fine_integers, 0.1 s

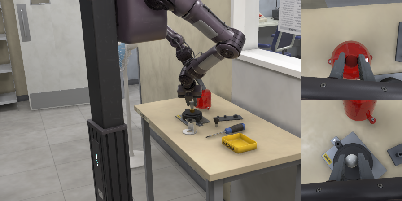R 389 110 866, 39 40 -83, 72 -69 0, 24. L 529 209 905, 44 -16 -89, -33 -94 0, 25. Base. Camera -651 -1378 1476, 45 84 -31, 87 -49 -5
38911,11034,86608,-25789,-10984,-7954,2390,52873,20858,90466,29310,-5050,7216,2495,0,0,0

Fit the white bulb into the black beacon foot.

38876,10971,86102,-25791,-10984,-7959,2095,52862,20860,90496,29307,-5053,7234,50,0,-1,-1
